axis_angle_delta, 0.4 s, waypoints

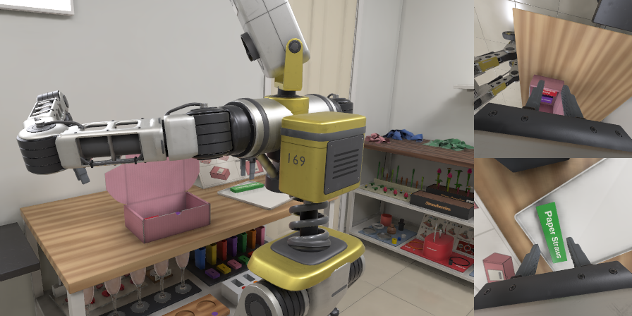R 561 -382 66, 0 0 -100, -99 14 0, 53. L 483 323 211, -2 -26 -97, 100 -8 0, 34. Base. Camera -508 647 505, 72 -65 -24, -67 -74 1

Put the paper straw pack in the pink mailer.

right position: -0.1 -0.2 -4.4; rotation: 0.39 -0.21 0.90 0.6; gripper: 4.9
left position: 0.0 0.0 0.0
base: 0.0 0.0 0.0
